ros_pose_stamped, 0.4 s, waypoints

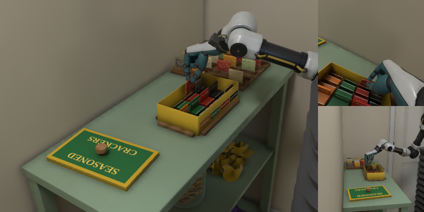R 477 -352 90, 24 10 -97, 92 -35 19, 0, tips 15 39 124, 16 55 126, 6 45 63, -10 43 55, -22 42 51. Base. Camera 186 629 589, 33 -80 -50, -93 -35 -5
pose: {position: {x: 0.4773, y: -0.3521, z: 0.0903}, orientation: {x: 0.812, y: 0.569, z: 0.126, w: 0.028}}
gripper: {position: 0.0000}
thumb: {thumb_x: 0.0148, thumb_y: 0.0393, thumb_z: 0.1243}
index: {index_x: 0.0164, index_y: 0.0546, index_z: 0.1256}
middle: {middle_x: 0.0065, middle_y: 0.0453, middle_z: 0.0627}
ring: {ring_x: -0.0101, ring_y: 0.0434, ring_z: 0.0555}
little: {little_x: -0.0220, little_y: 0.0415, little_z: 0.0507}
base: {forward: 0.0000, left: 0.0000, turn_left: 0.000}

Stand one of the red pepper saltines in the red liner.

pose: {position: {x: 0.4763, y: -0.3523, z: 0.0790}, orientation: {x: 0.816, y: 0.565, z: 0.118, w: 0.030}}
thumb: {thumb_x: 0.0166, thumb_y: 0.0498, thumb_z: 0.1210}
index: {index_x: 0.0181, index_y: 0.0432, index_z: 0.1215}
middle: {middle_x: 0.0064, middle_y: 0.0445, middle_z: 0.0633}
ring: {ring_x: -0.0102, ring_y: 0.0437, ring_z: 0.0552}
little: {little_x: -0.0216, little_y: 0.0415, little_z: 0.0507}
base: {forward: 0.0000, left: 0.0001, turn_left: 0.000}
